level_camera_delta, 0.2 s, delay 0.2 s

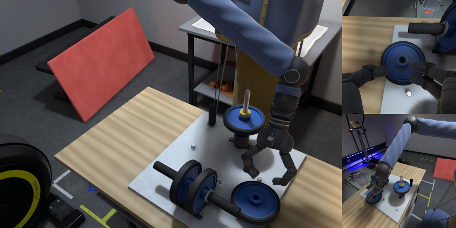R 262 832 640, -23 84 -49, -82 10 56, 48, tips 0 -36 159, 15 34 160, -15 35 160. Camera 947, -3 64 76, 100 5 0

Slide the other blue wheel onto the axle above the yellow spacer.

R488499488495468515501t500499501i500500500m500500500
